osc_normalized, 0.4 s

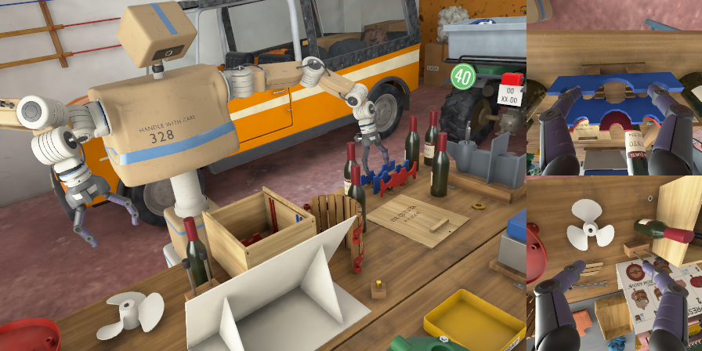R 373 -298 291, 6 21 -98, 15 97 21, 86, tips 0 -51 146, 0 51 147. L 258 718 67, 27 1 -96, -4 100 0, 98, tips 0 57 147, 0 -57 147. Base. Camera 1227 -341 730, -80 44 -42, 53 84 -14

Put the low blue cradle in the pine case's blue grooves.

[-0.002, -0.001, 0.000, 0.000, 0.000, 0.000, -0.37, 0.000, 0.000, 0.000, 0.000, 0.000, 0.000, 0.122, -0.079, 0.465, -0.045, -0.060, 0.058, -0.30, 0.000, -0.033, 0.000, 0.000, 0.044, -0.001, 0.000, 0.000, 0.000]
